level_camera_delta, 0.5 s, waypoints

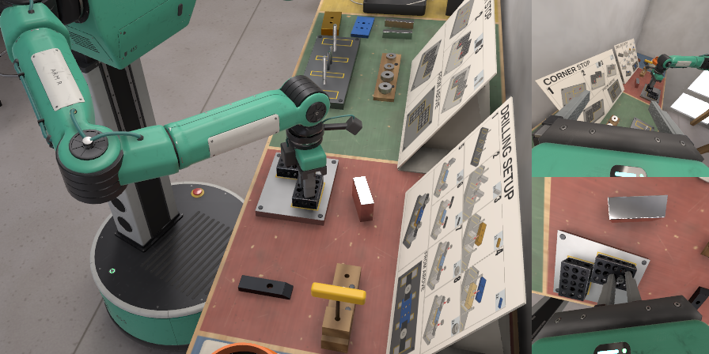R 26 832 833, 1 100 -2, 25 -2 -97, 19. L 234 554 1342, 13 33 -93, -99 -2 -14, 110. Base. Camera 886, -5 69 72, 100 7 0

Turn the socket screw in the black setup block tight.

R500500500499372501500 L500500500500500500500 B500500500
